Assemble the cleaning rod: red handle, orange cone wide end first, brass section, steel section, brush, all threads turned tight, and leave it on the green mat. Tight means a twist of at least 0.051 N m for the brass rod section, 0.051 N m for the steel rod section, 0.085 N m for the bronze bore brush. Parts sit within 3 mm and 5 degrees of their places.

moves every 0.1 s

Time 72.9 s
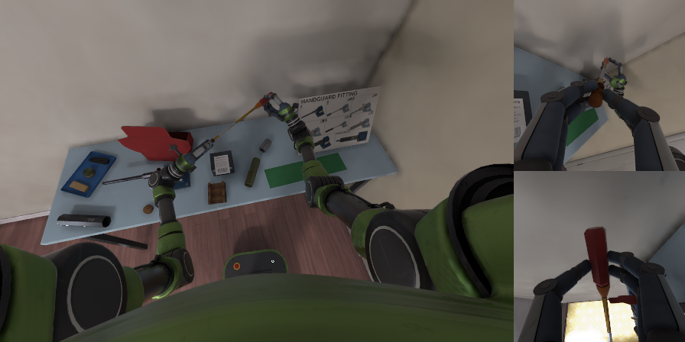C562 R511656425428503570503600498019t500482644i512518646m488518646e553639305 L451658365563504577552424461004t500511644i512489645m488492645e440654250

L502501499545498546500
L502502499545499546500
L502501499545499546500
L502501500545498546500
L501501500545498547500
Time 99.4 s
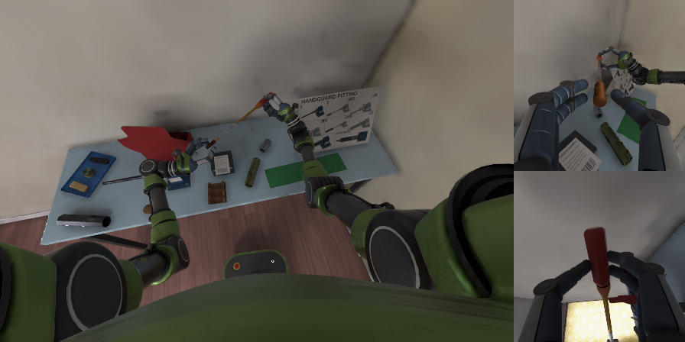C562 R511656424428503570503600499019t500482644i512517646m488518646e553639305 L451660365569496572571486431032t500525645i512476647m488476647e435652258

L501499498452503451500
L501499498453503451500
L501499498453503451500
L500499498453502451500
L500499498453502451500
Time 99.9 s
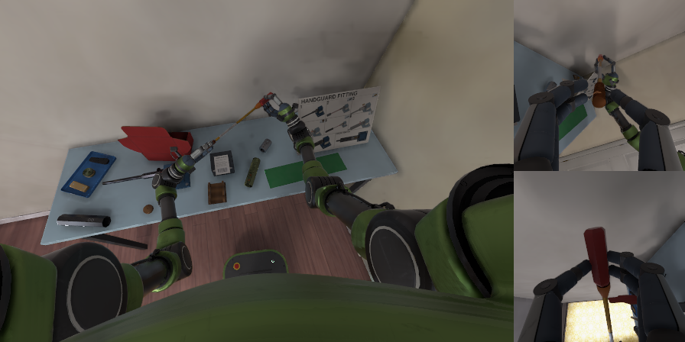C562 R511656424428503570503600499019t500482644i512517646m488518646e553639305 L451660365570497572526408471032t500525645i512476647m488476647e438653254

L500499498453502451500
L500499498453503451500
L500498498453502451500
L500498499453502451500
L500499499453502452500
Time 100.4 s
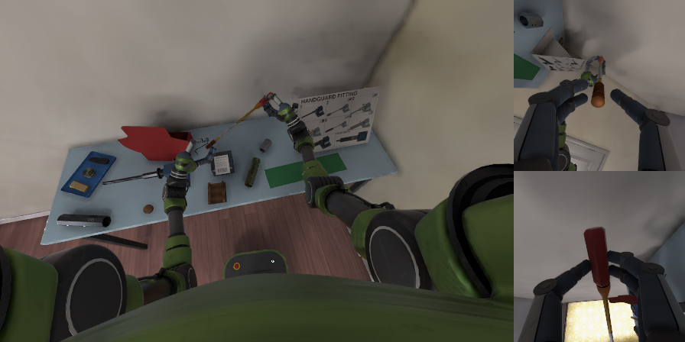C562 R511656425428503569503600499019t500482644i512517646m488518646e553639305 L451660365570497571457418539032t500525645i512476647m488476647e444655240

L501499500455502454500t500496500i500505500m500505500
L500499500461501460500
Rm500474488 L500499500468500467500t500496500i500505500m500505500
L498498500480499480500t500496500i500505500m500505500
L498498500491499490500t500496500i500505500m500505500
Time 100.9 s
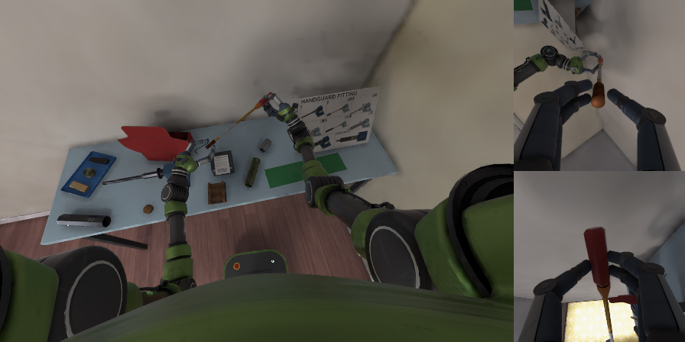C562 R511656425428503569503600499019t500482644i512517646m488518646e553639305 L451660366570496571431472567022t500520645i512481647m488482647e447654231

Lt500496500i500505500m500505500
Lt500496500i500505500m500505500
Lt500496500i500505500m500505500
Lt500496500i500505500m500505500
Lt500496500i500505500m500505500
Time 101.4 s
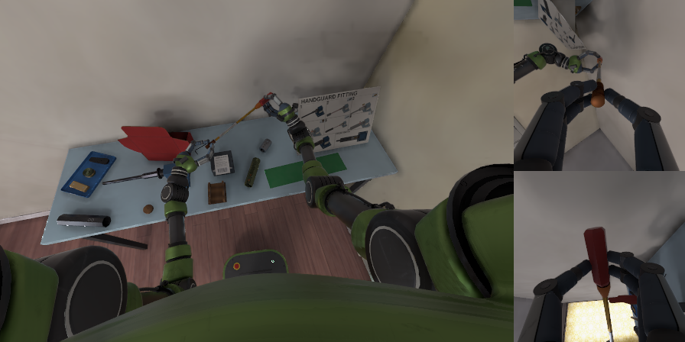C562 R511656425428503570503600499019t500482644i512517646m488518646e553639305 L451660366570496572430476567009t500515645i512488647m488488647e447654231

L501499498506500506500t500500501i500501500m500501500
L502499499515499516500t500492497i500506497m500506497
L503499500527499528500t500485492i500512494m500511494
L502498501537498538500t500480490i500516493m500515493
L500497501545497544500t500482491i500515493m500514494
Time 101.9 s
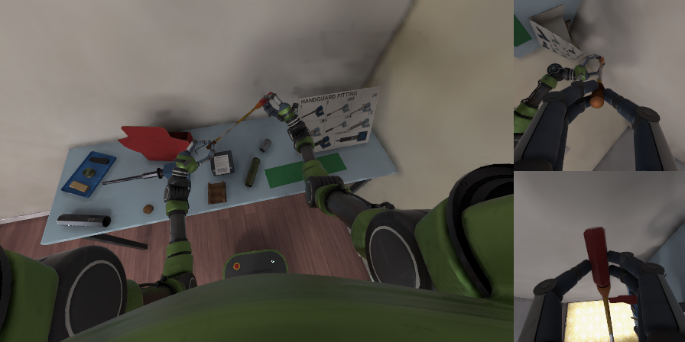C562 R511656425428503570503600499019t500482644i512517646m488518646e553639306 L452660366570497571445434552005t500512644i512490646m488491646e446655234

L500497500548497547500
L500497500549497548500
L501498499549497548500
L501498498549498549500
L502499498548499549500
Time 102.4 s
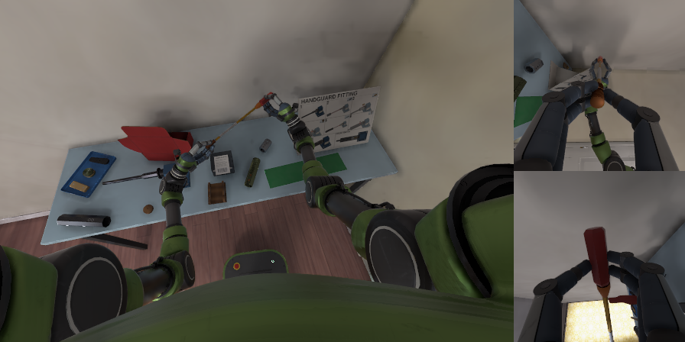C562 R511656425428503570503600499019t500482644i512517646m488518646e553639305 L452660366569496573509401486005t500512644i512490646m488491646e441654248

L502499498548499549500
L502500498548499549500
L502500499548499549500
L502500499548499550500
L501501499547499550500
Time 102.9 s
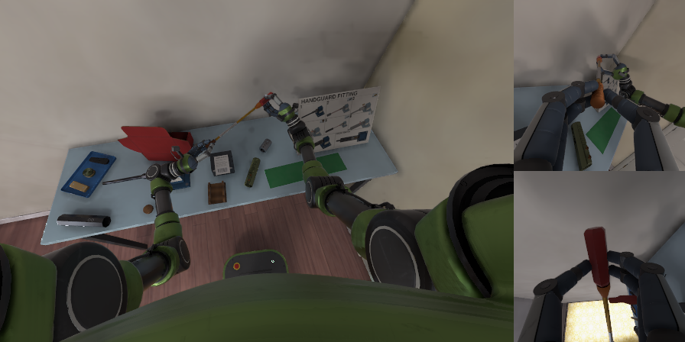C562 R511656425428503570503600499019t500482644i512517646m488518646e553639305 L452660365569495572566462435005t500512644i512490646m488491646e436652258

L501501499547498550500
L501501499547498550500
L501501499547498550500
L501501499547498550500
L500501500548498550500
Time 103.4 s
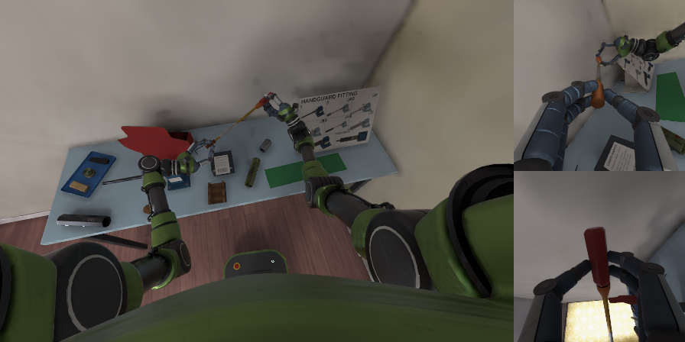C562 R511656425428503570503600499019t500482644i512517646m488518646e553639305 L452660365569495572561558446005t500512644i512490646m488491646e437653256

L500501500548497551500
L500501500548497551500
L500500500547497550500
L499499501547497550500
L499499501548496550500
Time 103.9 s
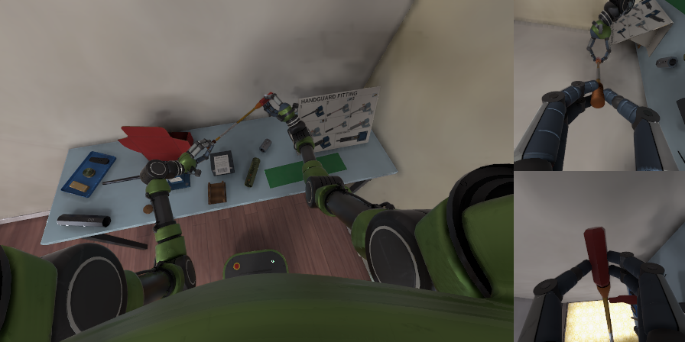C562 R511656425428503570503600499019t500482644i512517646m488518646e553639305 L452661366570495571505600501005t500512644i512490646m488491646e442655245

L499499501548496550500
L500498500548496549500
L500498500547496548500
L500498500544496545500t500491496i500508497m500507497
L499498500538496539500t500501500i500501500m500501500
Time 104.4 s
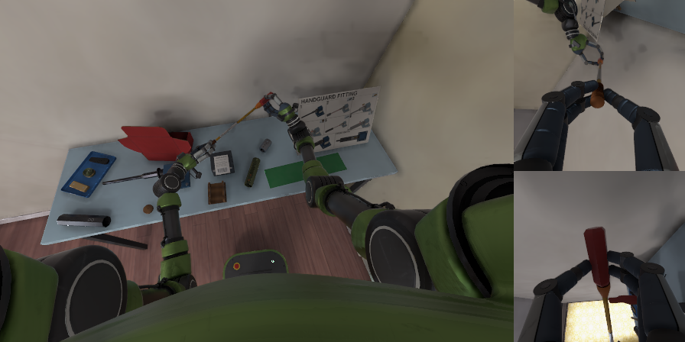C562 R511656425428503570503600499019t500482644i512517646m488518646e553639305 L452660366571496570440549563005t500513644i512490646m488491646e446655233

L499499500t500501500i500499500m500499500
L499500500502498502500t500502500i500497500m500497500
L500500499481500480500t500503500i500496500m500496500
L500500499466501465500t500508500i500490500m500489500
L498500499457501456500t500511500i500487500m500485500
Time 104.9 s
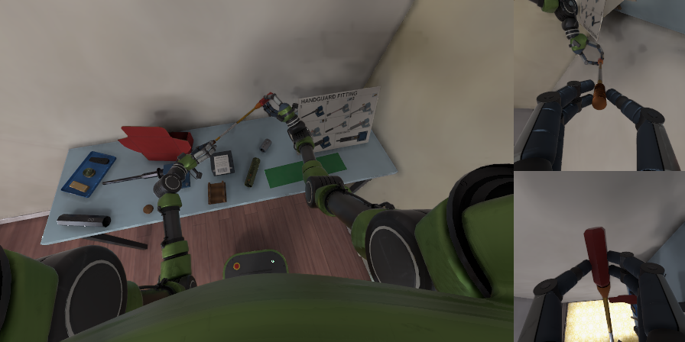C562 R511656425428503569503600499019t500482644i512517646m488518646e553639305 L452660366571495571448564556020t500520645i512482646m488484646e446655233

L497500498453501453500t500507501i500491501m500489501
L498500497451502452500m500495501
L498499497451503452500i500499500
L499499497452504452500
L499498497452504452500
